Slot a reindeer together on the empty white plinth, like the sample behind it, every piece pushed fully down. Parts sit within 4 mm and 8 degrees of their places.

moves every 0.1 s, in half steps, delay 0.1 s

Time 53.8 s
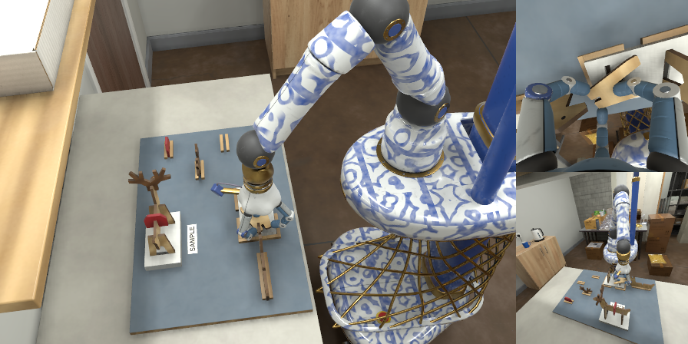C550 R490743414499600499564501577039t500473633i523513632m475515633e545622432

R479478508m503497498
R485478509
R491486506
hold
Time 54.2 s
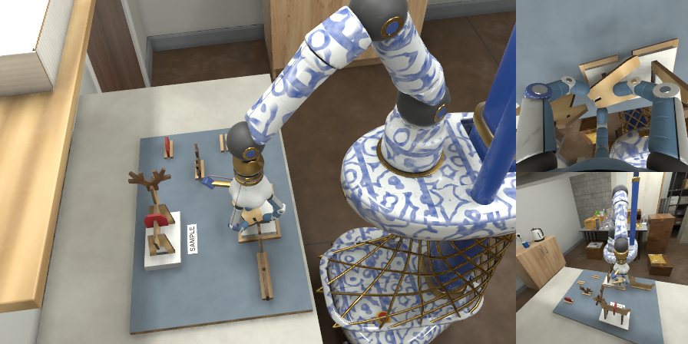C550 R486739416500600499564501577039t500472633i523513632m475515633e545622433

hold
hold
R500482500
R500462500
R501440506501498498500
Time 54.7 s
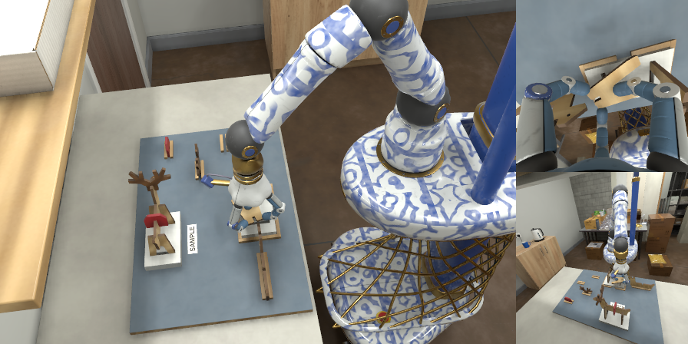C550 R486738416500600499564501577039t500472633i523513632m475515633e546622434

R500428514501492498500
R500436538502480501500
R501456562502468501500t500503498i496500498m504497498
R500480578501460498500i496499498
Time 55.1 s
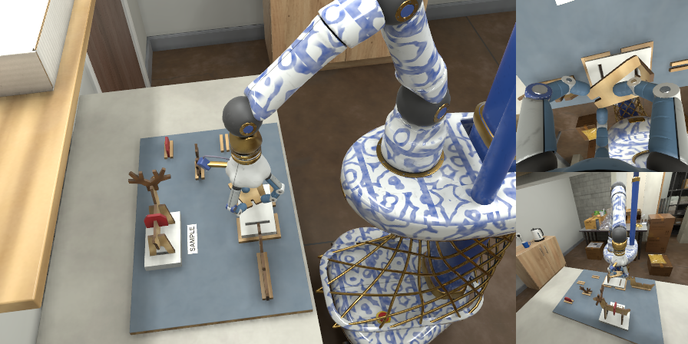C550 R486724420499600500558501581039t500472633i523513632m475515633e552617439

R499500583501458498500
R499512583501458498500m505497498
R499520583501458498500
R499524583500458500500
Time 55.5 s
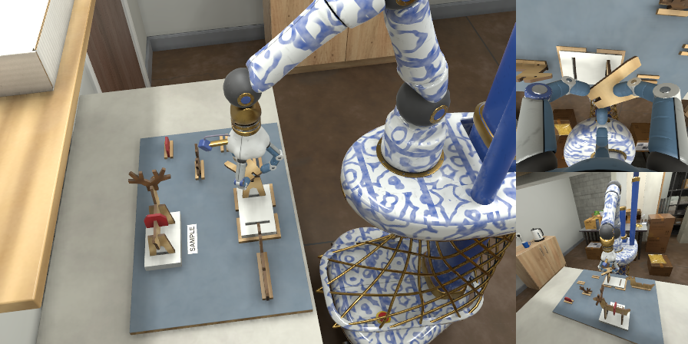C550 R486723436500600500532500595039t500473632i522513632m475515633e554615446

R501528581502458501500
R500532578502458501500
R498534577503458499500
R500534578501460498500
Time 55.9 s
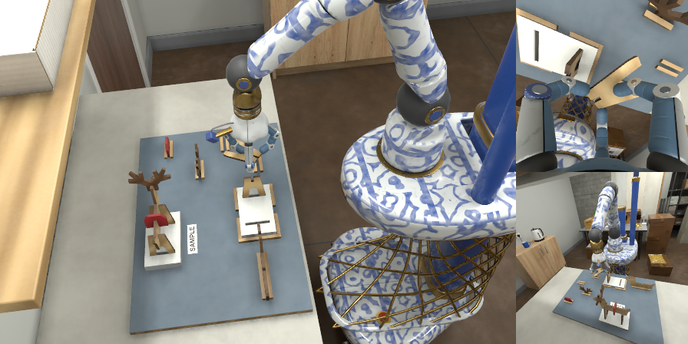C550 R486730456500600500497500600039t500473632i522513632m475515633e550616452

R501536577500460500500
R499538575502462501500
R500540574502462501500
R500542571500462500500
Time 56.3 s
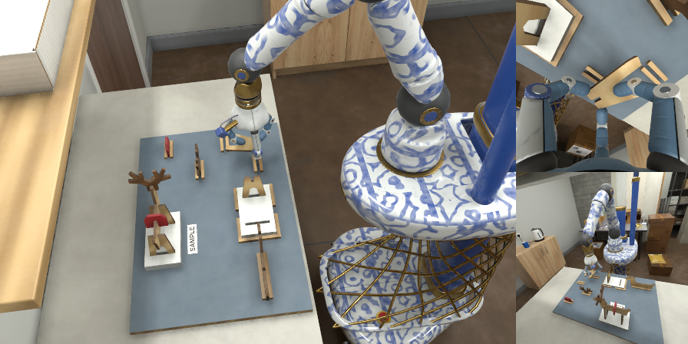C550 R487738472500600500469500595039t500473632i522513632m475515633e543619458

R499542568500464500500
R499536554502472501500
R502526534502482501500
R502514515m504497498
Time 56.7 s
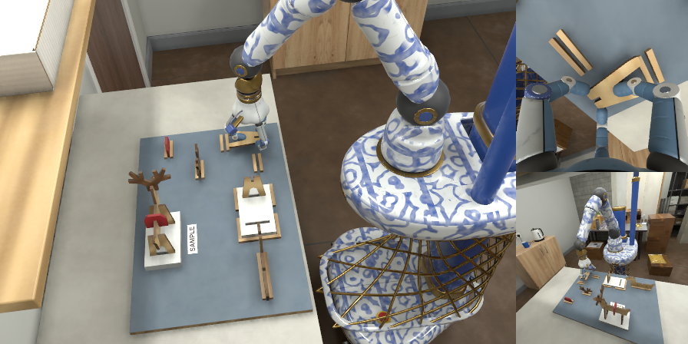C550 R487746485500600500448500585039t500473632i522513632m475515633e537623465

R500504504500498500500t500502500i497499499m503498499
hold
Rt500502499
R500500500
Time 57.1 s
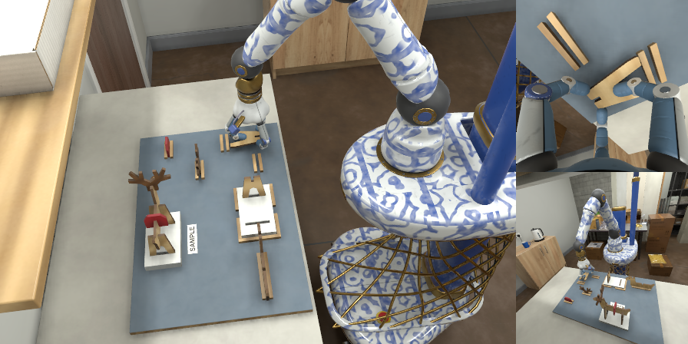C550 R487747486500600500446500584039t500473633i522513632m474515633e537623465

R500504500
R503506499
R503508499498498499500
R502508501
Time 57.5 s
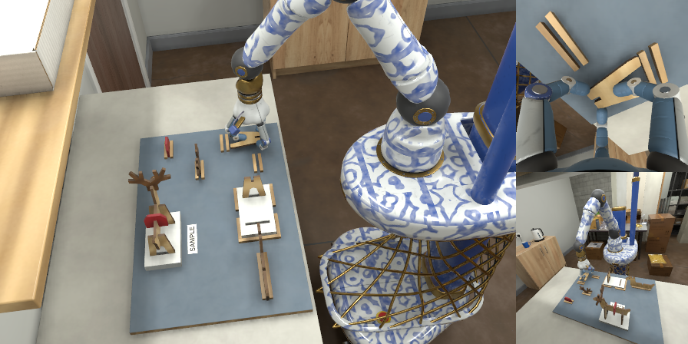C550 R487748486500600500446500584039t500473632i522513632m474515633e536624466

R500508500
R500506500
R500506500
R500506500
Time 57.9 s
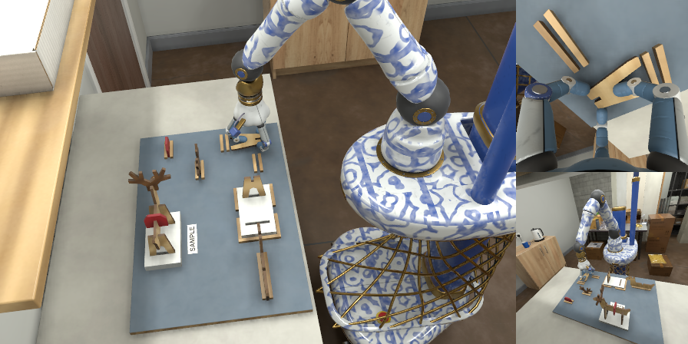C550 R487750486500600499446501584039t500473632i522513632m474515633e535624466

R500506500
R500506500
R500506500
R500504500
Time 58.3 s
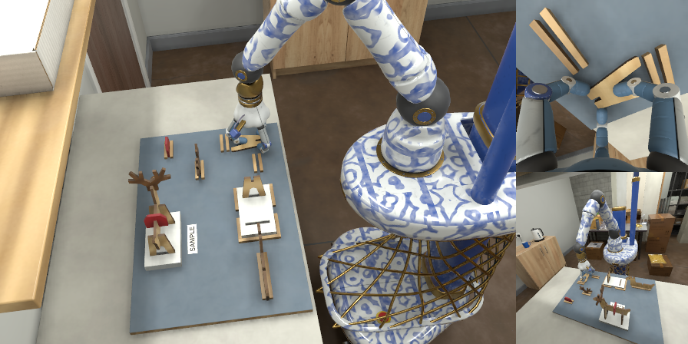C550 R487751486500600499446501584039t500473632i522513632m474515633e534625466

R500500500
Ri497499498m504497498
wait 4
Ri498499499m503498499
Rt500501500i499500500m501499500
R500498500t500499500i501500500m499500500
